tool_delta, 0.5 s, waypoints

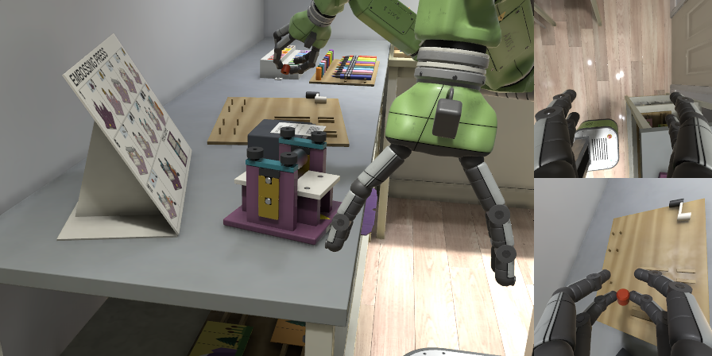R 50 260 1421, -41 73 54, 90 40 14, 32, tips 18 -24 146, 18 24 146, -18 15 147, -18 -16 148. L 139 260 488, -13 97 -21, -96 -7 28, 126, tips 18 74 147, 18 -74 147, -18 -74 147, -18 74 147. Base. Camera 1229, 0 36 93, 100 0 0

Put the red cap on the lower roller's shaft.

R400496421501470523501t500500500i500500500m500490496r500510496 L500500500 B500500500
